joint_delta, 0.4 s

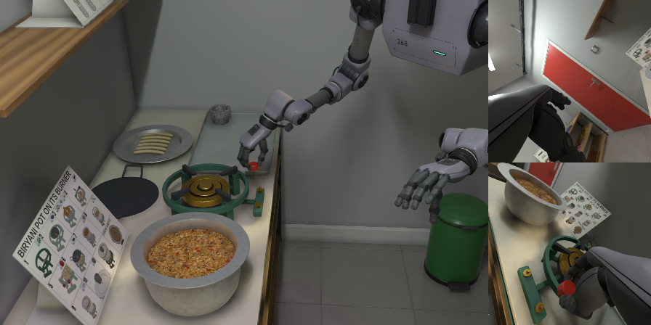R joints -22 22 111 3 -54 27, 369 -396 148, 0 -2 -100, 97 -24 0, 22, tips 15 29 124, 22 66 125, 5 66 125, -12 43 55, -28 40 51. L joints -10 15 132 0 -45 0, 496 322 399, 65 17 -74, -76 20 -62, 96, tips 15 12 123, 26 -105 124, 5 -106 125, -16 -106 122, -40 -102 103. Torso joints 587. Base. Camera 1395 884 1122, -53 -68 -51, -78 63 -4

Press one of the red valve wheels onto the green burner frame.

R585441452682500137485t506540480i498479492m500480490r500500500l500499501 L500501500501500500500 B500500500
